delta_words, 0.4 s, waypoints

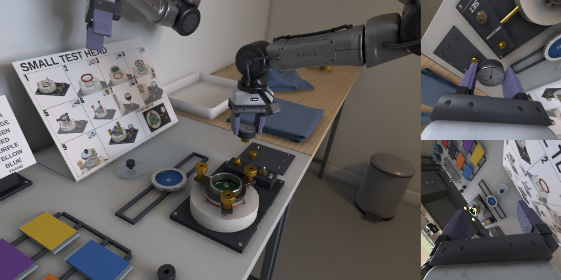R -253 149 732, 3 84 -54, -45 50 74, 94. L 111 337 682, 0 100 0, -98 0 -17, 49. Base. Camera 464, 3 49 87, 100 -6 0

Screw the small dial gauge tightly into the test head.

R up 1 tipaway 1 L left 17 down 17 near 31 tipaway 0 close 9 B500500500
